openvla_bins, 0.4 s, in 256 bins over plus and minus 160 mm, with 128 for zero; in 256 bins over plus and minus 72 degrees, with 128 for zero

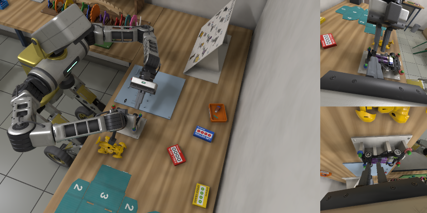R -139 54 1111, 12 0 99, -99 -11 12, 18. L -101 0 1135, -31 95 -3, -94 -30 15, 0. Base. Camera 1034, 5 -58 -82

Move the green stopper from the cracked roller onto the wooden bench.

101 122 127 102 112 82 42 118 159 126 128 128 128 0 128 128 128
